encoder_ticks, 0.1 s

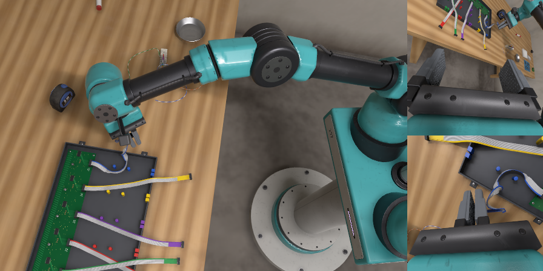R joints -7 67 43 6 86 76, 775 -122 84, -28 39 -88, 90 41 -11, 5. L joints 21 0 127 81 33 88, 460 312 271, 77 -47 -44, -22 -83 52, 94. Camera 712 246 1010, -13 -37 -92, -99 8 10
1963,2808,2540,2112,3025,2915,5,2283,2051,3493,2972,2429,3047,94

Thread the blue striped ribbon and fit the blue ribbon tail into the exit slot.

1979,2819,2535,2056,3055,2823,4,2283,2051,3493,2972,2429,3047,94
